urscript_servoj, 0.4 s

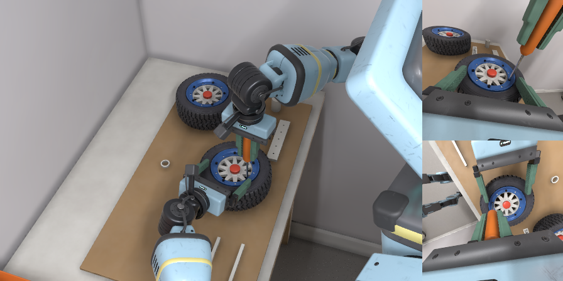R joints 97 11 -76 82 -99 101 152, 494 -15 180, 0 1 -100, 99 13 0, 22. L joints 66 31 -66 78 -51 43 -79, 537 15 98, 10 -96 -27, -99 -10 0, 110. Torso joints 487. Base. Camera 43 627 1078, 45 -51 -74, -78 -63 -4
servoj([1.6934, 0.1964, -1.3230, 1.4345, -1.7312, 1.7606, 2.6454]) # right
rq_move(204) # right
servoj([1.1577, 0.5338, -1.1445, 1.3625, -0.8815, 0.7551, -1.3845]) # left
rq_move(1) # left
set_torso([0.487])
set_base([0.000, 0.000, 0.0000])

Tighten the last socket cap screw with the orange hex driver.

servoj([1.7174, 0.1984, -1.3379, 1.4339, -1.7095, 1.7558, 2.2111]) # right
rq_move(226) # right
servoj([1.1610, 0.5328, -1.1531, 1.3583, -0.8877, 0.7560, -1.3764]) # left
